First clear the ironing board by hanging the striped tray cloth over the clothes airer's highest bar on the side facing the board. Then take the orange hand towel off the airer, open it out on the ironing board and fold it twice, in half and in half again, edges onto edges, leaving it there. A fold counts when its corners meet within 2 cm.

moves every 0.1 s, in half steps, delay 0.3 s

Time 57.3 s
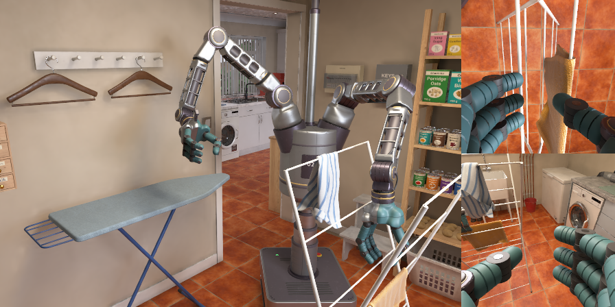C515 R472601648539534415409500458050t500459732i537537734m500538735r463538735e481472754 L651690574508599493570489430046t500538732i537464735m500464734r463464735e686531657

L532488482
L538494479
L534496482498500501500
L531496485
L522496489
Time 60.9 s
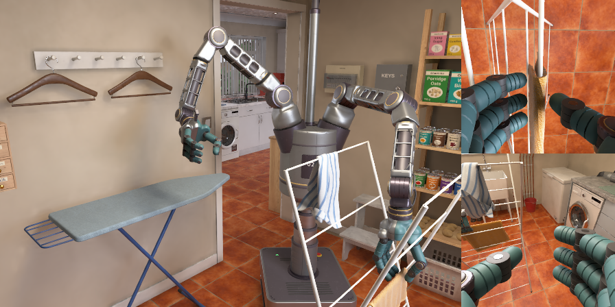C515 R472601648539534415409500458050t500459732i537537734m500538735r463538735e481472754 L665704565507599493570490430035t500533732i537470734m500470734r463470734e689549656

hold
Lt500495500i500505500m500505500r500505500
Lt500495500i500505500m500505500r500505500
Lt500495500i500505500m500505500r500505500
Lt500496500i500505500m500505500r500505500
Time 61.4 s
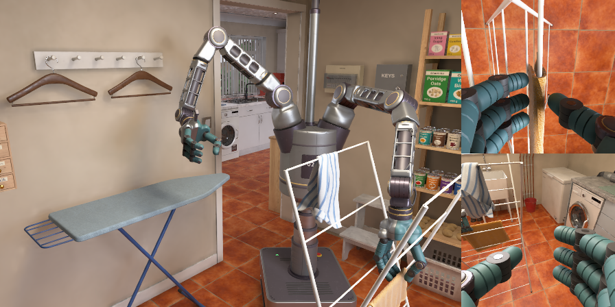C515 R472601648539534415409500458050t500459732i537537734m500538735r463538735e481472754 L665705565507599492570489430027t500530732i537474734m500474734r463474734e689549656

Lt500496500i500505500m500505500r500505500
Lt500496500i500505500m500505500r500505500
Lt500495500i500505500m500505500r500505500
Lt500495500i500505500m500505500r500505500
Lt500495500i500505500m500505500r500505500
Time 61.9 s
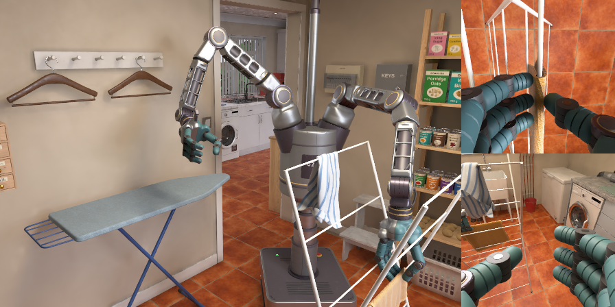C515 R472601648539534415409500458050t500459732i537537734m500538735r463538735e481472754 L665705565507599492570489430014t500523732i537481735m500481735r463481734e689549656

Lt500499500i500506500m500506500r500506500
Lt500499499i500507499m500507499r500507499
Li500507499m500508499r500508499
Li500508499m500504499r500503499
Lt500493498i500503498m500504498r500503498
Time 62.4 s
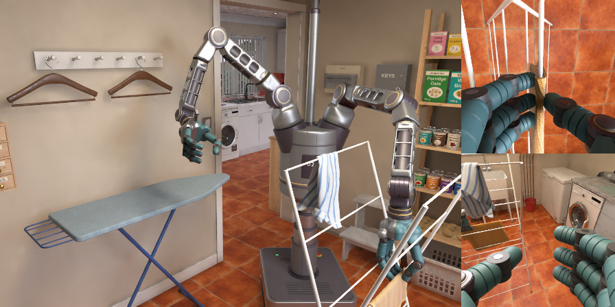C515 R472601648539534415409500458050t500459732i537537734m500538735r463538735e481472754 L665704566507599493570490430008t500523733i537487736m500487736r463487736e689549656

Lt500491498i500504498m500504498r500504498
L504496499t500492497
Lm500505498
hold
hold
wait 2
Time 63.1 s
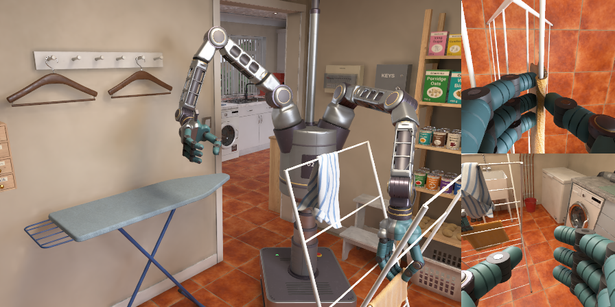C515 R472601648539534415409500458050t500459732i537537734m500538735r463538735e481472754 L665705566507599493570490430007t500523733i537488736m500487736r463487736e689549656

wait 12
L504486499
L503474500
L503466500
L503458500
L504454499
L506458498i500506497
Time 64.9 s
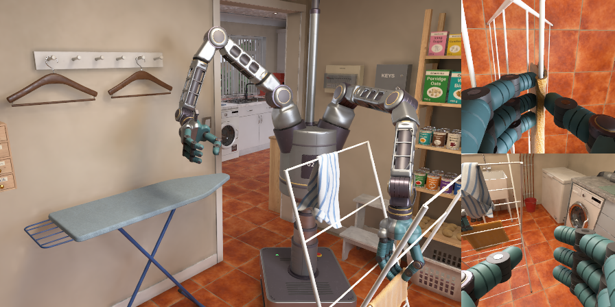C515 R472601648539534415409500458050t500459732i537537734m500538735r463538735e481472754 L665703566507599493570490430009t500524733i537487737m500487736r463486736e690547656

L503470500e507498502
L501476502e504498502
L503482503
hold
hold
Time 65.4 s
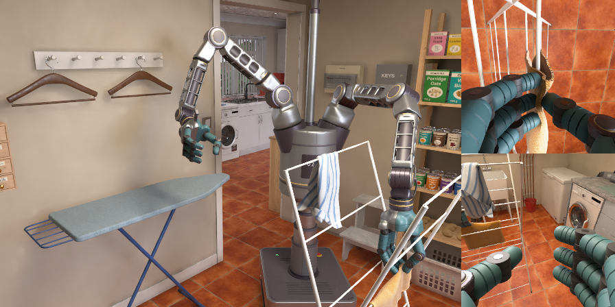C515 R472601648539534415409500458050t500459732i537537734m500538735r463538735e481472754 L665695565507599492570489430004t500520732i537492734m500488736r463491734e692541657

hold
hold
hold
hold
hold
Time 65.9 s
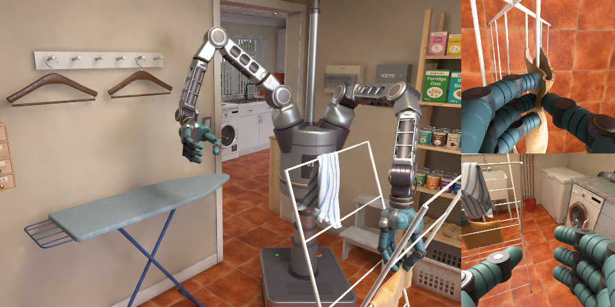C515 R472601648539534415409500458050t500459732i537537734m500538735r463538735e481472754 L665693565507599492570490430004t500520732i537493734m500488736r463491734e692540657

hold
hold
L498484504
L495468509t500491497i500502499m500507497r500503498
L490446513t500485494i500505498m500510496r500506497
L487432519t500480492i500508497m500512495r500508497
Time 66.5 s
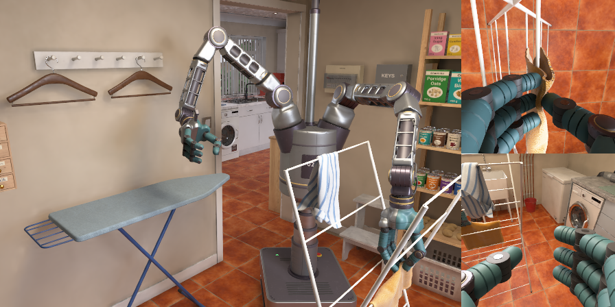C515 R472601648539534415409500458050t500459732i537537734m500538735r463538735e481472754 L665693566507599492570490430004t500520732i537493734m500488736r463491734e692540657

L482418522m500513495
L479412525
L481406524t500483492i500502499m500515494r500502499
L482406522r500502499
L487404519
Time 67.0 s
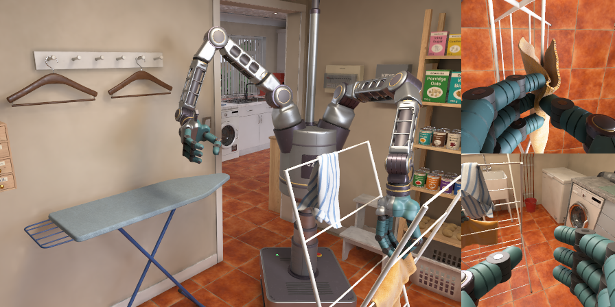C515 R472601648539534415409500458050t500459732i537537734m500538735r463538735e481472754 L661678569507599491570488430001t500516731i537500731m500486736r463499731e693522660

L488402517
L490394513e505454519
L492388512
L498384510
L501382507
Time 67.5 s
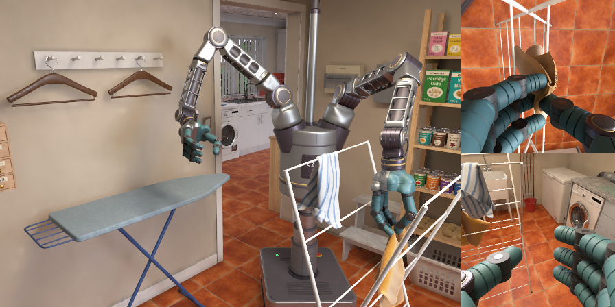C515 R472601648539534415409500458050t500459732i537537734m500538735r463538735e481472754 L657654574507599491570488430001t500516731i537501731m500486736r463501730e695504666

L501382507
L499382506
L499384506
L499382506
L502382506
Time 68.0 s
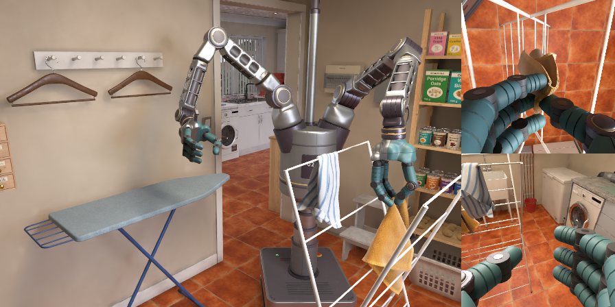C515 R472601648539534415409500458050t500459732i537537734m500538735r463538735e481472754 L655624576507599491570489430001t500516731i537501731m500486736r463501730e696489675

L502382506502498499500
L501384507500496500500
L499382508498496501500e497474518
L501382507497494503500
L504382507497490503500
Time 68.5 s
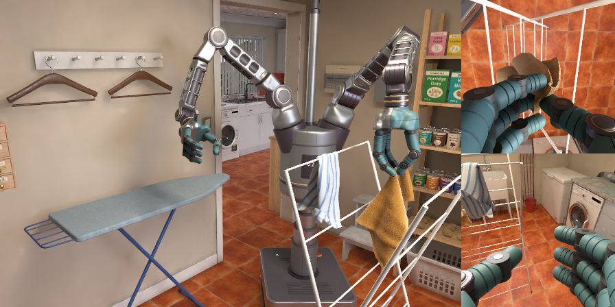C515 R472601648539534415409500458050t500459732i537537734m500538735r463538735e481472754 L655595577507599491571489430001t500516731i537501730m500486736r463501730e696477683

L502382509497488505500
L500382510494488505500
L503384510492486506500
L501384514491484508500
L502384512489482509500
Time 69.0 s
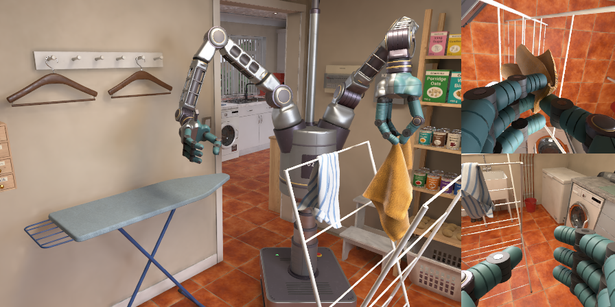C515 R472601648539534415409500458050t500459732i537537734m500538735r463538735e481472754 L654568578505599488575489435001t500516731i537501730m500486736r463501730e696469690

L500384513489480509500
L503386513489480509500
L503386513486478509500
L501384514485478510500
L500384516486478511500
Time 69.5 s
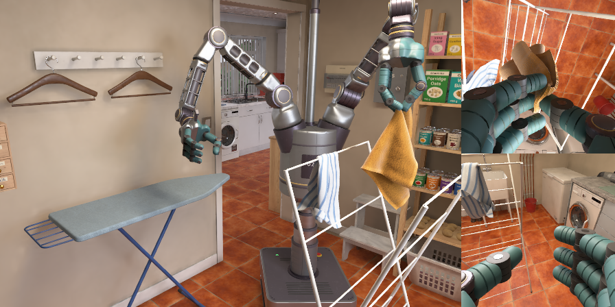C515 R472601648539534415409500458050t500459732i537537734m500538735r463538735e481472754 L654538580500598480585489448001t500515731i537501730m500486736r463501730e697459701

L501386517488478510500
L497388518488476510500
L485390523489474512500
L476392530490474513500
L463402541491472515500
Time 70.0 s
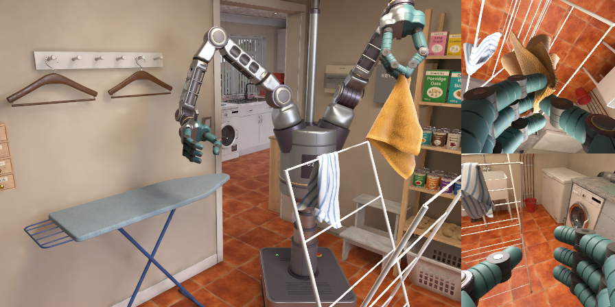C515 R472601648539534415409500458050t500459732i537537734m500538735r463538735e481472754 L653506583497594466595492470001t500515731i537501730m500486736r463501730e695450715

L453412549494470515500
L439426558497470515500
L429440561501472517500
L421456565504474517500
L418468567507476518500
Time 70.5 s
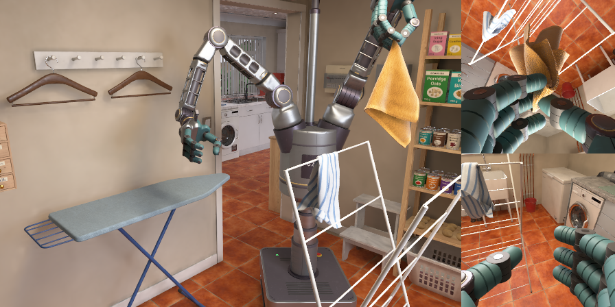C515 R472601648539534415409500458050t500459732i537537734m500538735r463538735e481472754 L643480591495591458600504496001t500515731i537501730m500485736r463501730e690444723

L415480567508476516500
L414484568510478518500
L412488570510480518500m500517494
L414490568510480518500e475498495
L410496564511478517500e473500489
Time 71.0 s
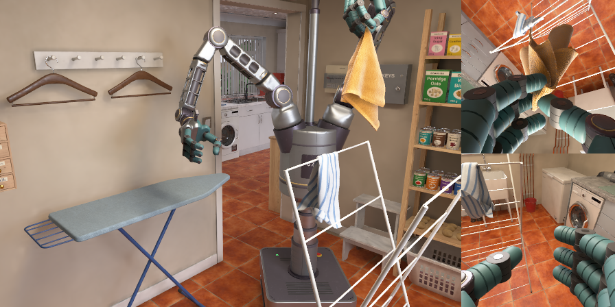C515 R472601648539534415409500458050t500459732i537537734m500538735r463538735e481472754 L623472606492591460597517519001t500515730i537501730m500485736r463501730e685441726

L409504557511478517500e467500488
L404514548511478517500e463502486
L407524538511480517500
L411532524510482515500
L419538515507484512500
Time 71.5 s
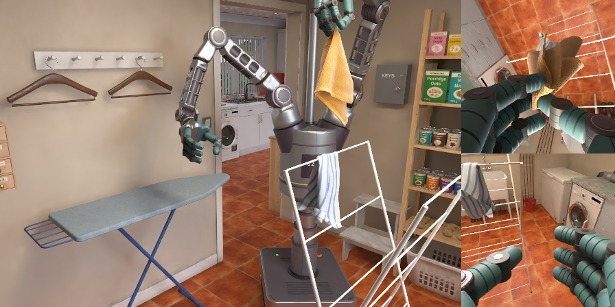C515 R472601648539534415409500458050t500459732i537537734m500538735r463538735e481472754 L596471624486593465586529542001t500514730i537501730m500485736r463501730e677440727

L424544505506484511500
L428548497505486512500
L431554489505488512500
L436558482505490509500
L438560478504490507500
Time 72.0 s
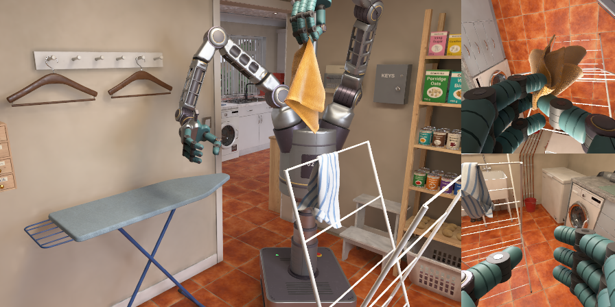C515 R472601648539534415409500458050t500459732i537537734m500538735r463538735e481471754 L573481628483594469574533559001t500514730i537501730m500484737r463501730e667442722

L440560477504488507500
L440560477504488507500
L440560477504490507500
L441560476502490506500
L441560476502490506500
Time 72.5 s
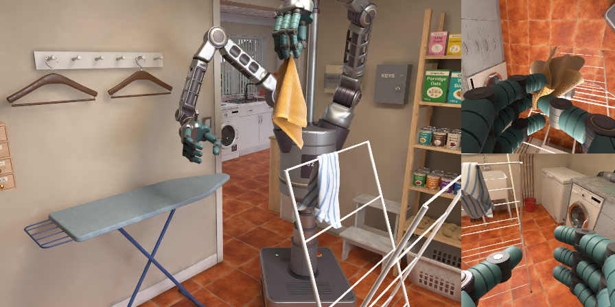C515 R472601648539535415409500458050t500459732i537537734m500538735r463538735e481471754 L555498623481594472564534569001t500514730i537501730m500484737r463501730e656447714

L440560477502490509500
L440560477502490509500
L447554476501490507500
L455546480499492506500
L466534487499494506500
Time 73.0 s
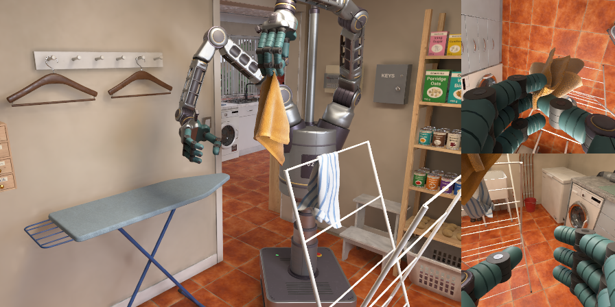C515 R472601648539535415409500458050t500459732i537537734m500538735r463538735e481471754 L538514617480594474556533576001t500514730i537501730m500484737r463501730e643454706

L478522492499496506500
L492508496
L502500499498500501500
L506494501
hold
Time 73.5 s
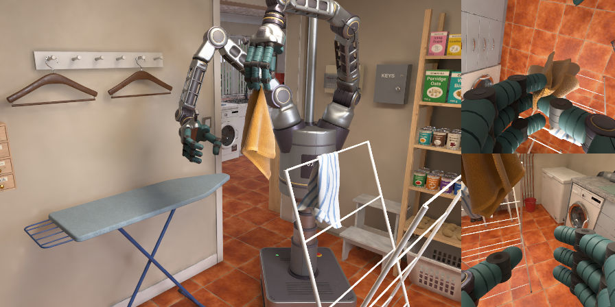C515 R472601648539534415409500458050t500459732i537537734m500538735r463538735e481471754 L528525613478594475550533580001t500514730i537501730m500484737r463501730e636459702

hold
hold
hold
hold
hold
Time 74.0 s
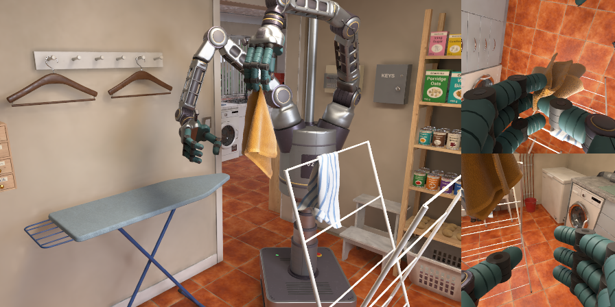C515 R472601648539534415409500458050t500459732i537537734m500538735r463538735e481471754 L527525612478594474550534580001t500514730i537501730m500484737r463501730e636459702

hold
hold
hold
hold
hold
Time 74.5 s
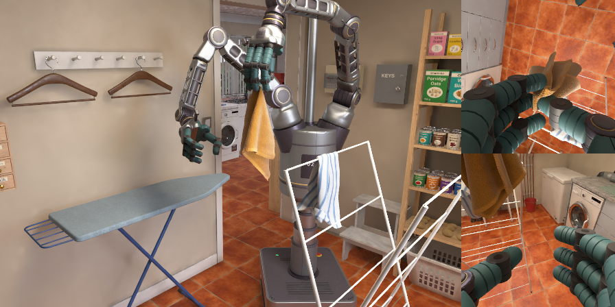C515 R472601648539534415409500458050t500459732i537537734m500538735r463538735e481471754 L527525612478594474550534580001t500514730i537501730m500484737r463501730e636459702

hold
hold
hold
hold
hold
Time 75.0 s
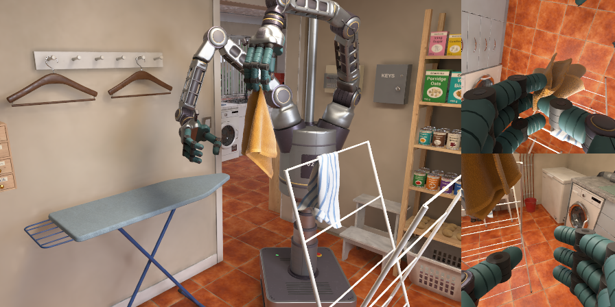C515 R472601648539534415409500458050t500459732i537537734m500538735r463538735e481471754 L527525612478594474550534580001t500514730i537501730m500484737r463501730e636459702

hold
hold
hold
hold
hold
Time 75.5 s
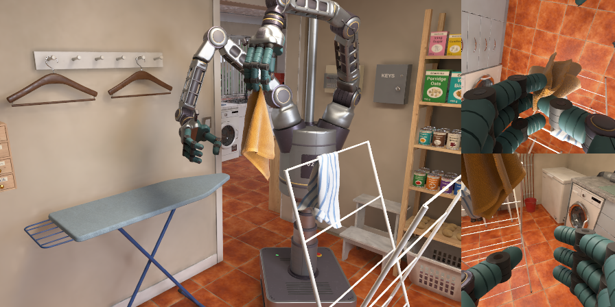C515 R472601648539534415409500458050t500459732i537537734m500538735r463538735e481471754 L527525612478594474550534580001t500514730i537501730m500484737r463501730e636459702

hold
hold
hold
hold
hold
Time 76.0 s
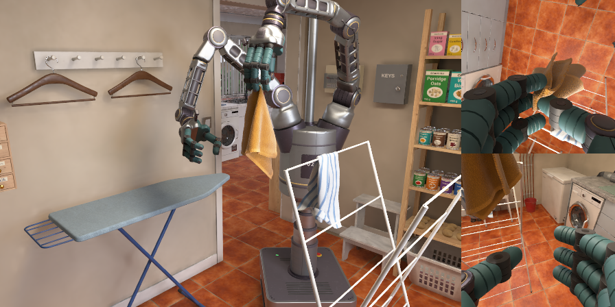C515 R472601648539534415409500458050t500459732i537537734m500538735r463538735e481471754 L527525612478594474550534580001t500514730i537501730m500484737r463501730e636459702

hold
hold
hold
hold
hold
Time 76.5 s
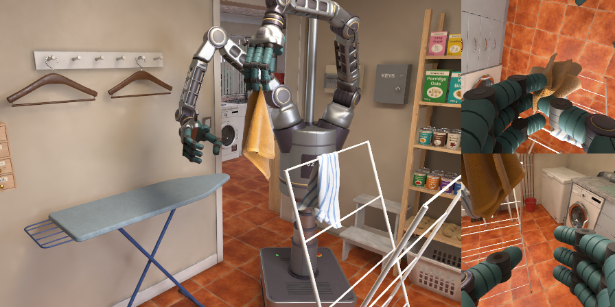C515 R472601648539534415409500458050t500459732i537537734m500538735r463538735e481471754 L527525612478594474550534580001t500514730i537501730m500484737r463501730e636459702

hold
hold
hold
hold
hold
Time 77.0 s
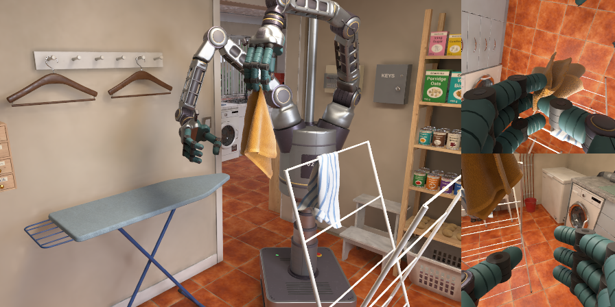C515 R472601648539534415409500458050t500459732i537537734m500538735r463538735e481471754 L527525612478594474550534580001t500514730i537501730m500484737r463501730e636459702

hold
hold
hold
hold
hold
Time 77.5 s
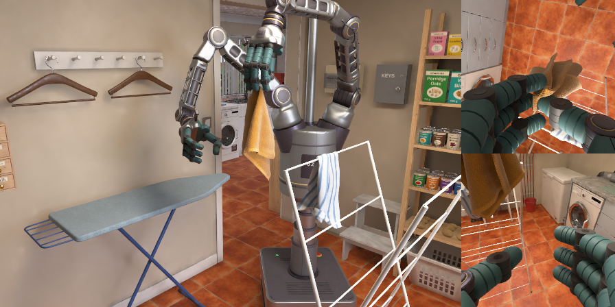C515 R472601648539534415409500458050t500459732i537537734m500538735r463538735e481471754 L527525612478594474550534580001t500514730i537501730m500484737r463501730e636459702

hold
hold
hold
hold
hold
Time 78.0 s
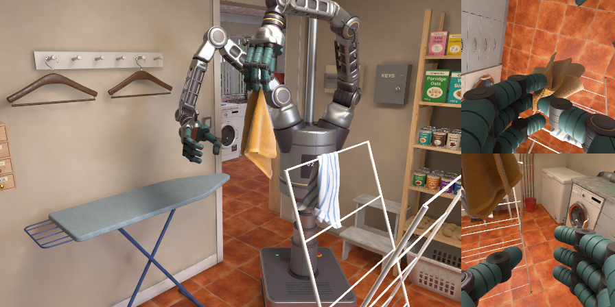C515 R472601648539534415409500458050t500459732i537537734m500538735r463538735e481471754 L527525612478594474550534580001t500514730i537501730m500484737r463501730e636459702

hold
hold
hold
hold
hold
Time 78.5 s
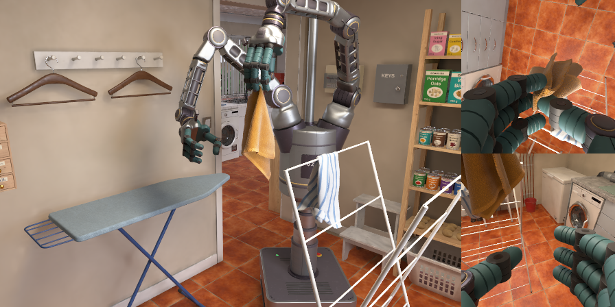C515 R472601648539534415409500458050t500459732i537537734m500538735r463538735e481471754 L527525612478594474550534580001t500514730i537501730m500484737r463501730e636459702

hold
hold
hold
hold
hold
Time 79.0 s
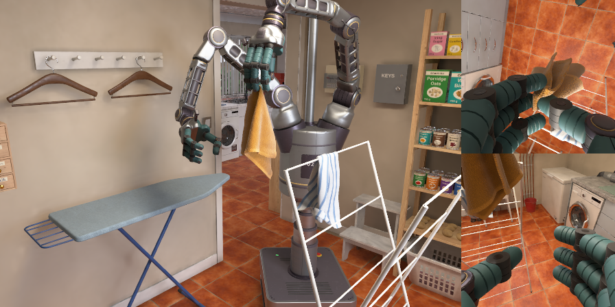C515 R472601648539534415409500458050t500459732i537537734m500538735r463538735e481471754 L527525612478594474550534580001t500514730i537501730m500484737r463501730e636459702

hold
hold
hold
hold
hold
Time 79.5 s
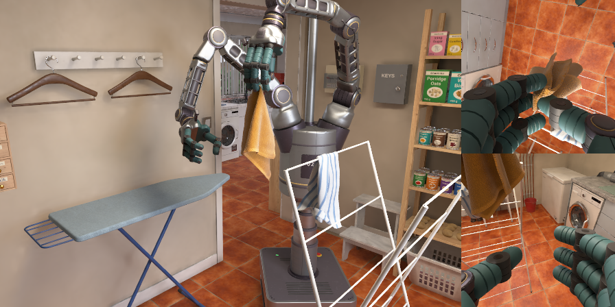C515 R472601648539534415409500458050t500459732i537537734m500538735r463538735e481471754 L527525612478594474550534580001t500514730i537501730m500484737r463501730e636459702

hold
hold
hold
hold
hold
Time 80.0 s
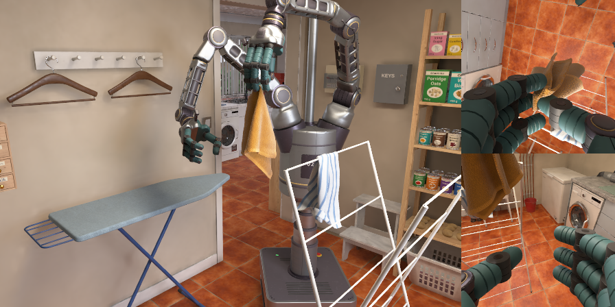C515 R472601648539534415409500458050t500459732i537537734m500538735r463538735e481471754 L527525612478594474550534580001t500514730i537501730m500484737r463501730e636459702

hold
hold
hold
hold
R512490498t500503500i500498500m500497500r500497500
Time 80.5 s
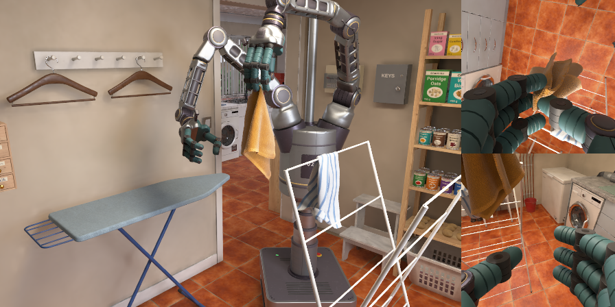C515 R472601648539534415409500458050t500459732i537537734m500538735r463538735e481471754 L527525612478594474550534580001t500514730i537501730m500484737r463501730e636459702

R523484494497502500500t500504499m500497499r500498499
R539474484t500502500m500498500r500498500
R549466478497504500500t500503500i500498500m500498500r500498500
R564456471496504498500t500508498i500496499m500496499r500496499
R574452467496506498500t500501500i500499500m500499500r500499500
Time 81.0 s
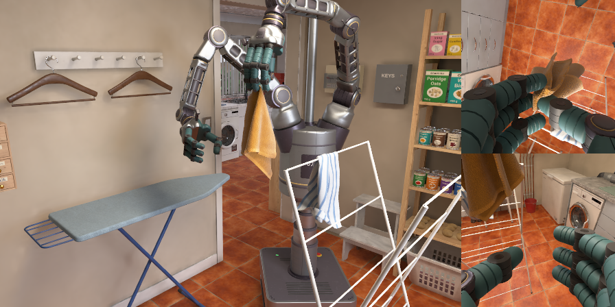C515 R475599647539533414409500459046t500462731i537536734m500536734r463536734e483469754 L527525612478594474550534580001t500514730i537501730m500484737r463501730e636459702

R580450465496506498500t500498500i500501500m500501500
R579450466496506498500
R568456470496504498500t500498501
R555462475496502498500
R543472483496500498500
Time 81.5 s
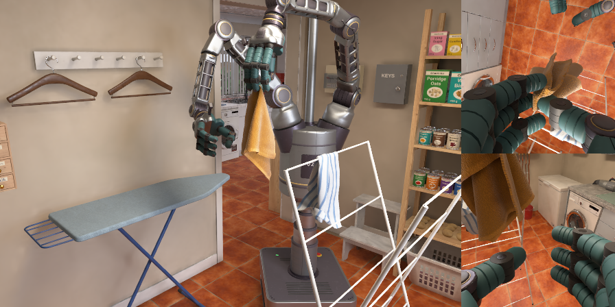C515 R492589638534530411407500464042t500464731i537534734m500534734r463534734e493460755 L527525612478594474550533580001t500514730i537501730m500484737r463501730e636460702

R528480490
R516488497
hold
hold
hold
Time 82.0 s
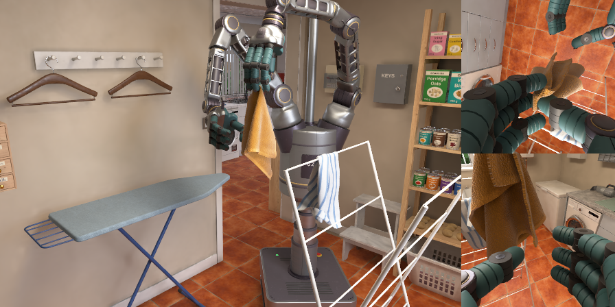C515 R503582632532528410406500466044t500463732i537535734m500535734r463534734e497456755 L527525612478594474550534580001t500514730i537501730m500484737r463501730e635460702

hold
hold
L504496505
hold
hold
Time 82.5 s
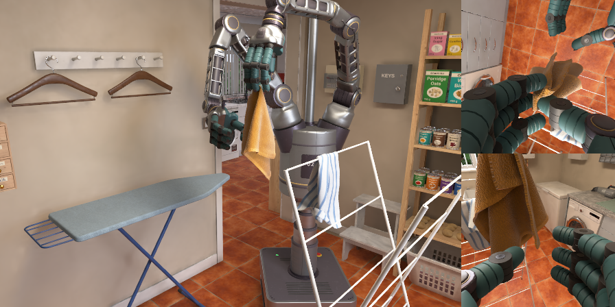C515 R504581632533528410406500466044t500463732i537535734m500535734r463534734e497456755 L527525612478594474550534580001t500514730i537501730m500484737r463501730e636459702

R504496502
hold
hold
hold
hold
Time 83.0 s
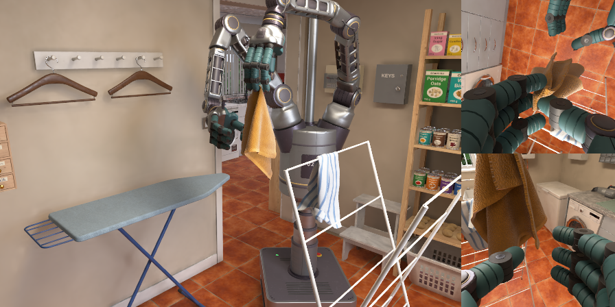C515 R504581632533528410406500466044t500463732i537535734m500535734r463534734e497456754 L527525612478594474550534580001t500514730i537501730m500484737r463501730e636459702

hold
hold
hold
hold
hold
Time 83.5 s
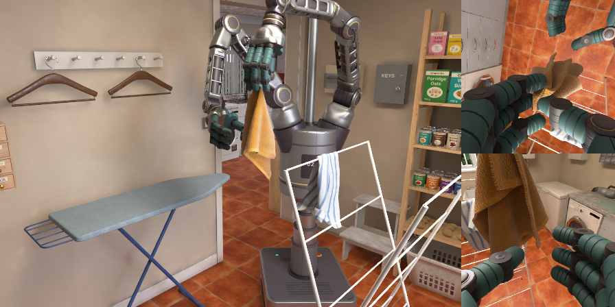C515 R504581632533528410406500466044t500463732i537535734m500535734r463534734e497456754 L527525612478594474550534580001t500514730i537501730m500484737r463501730e636459702

hold
hold
hold
hold
hold
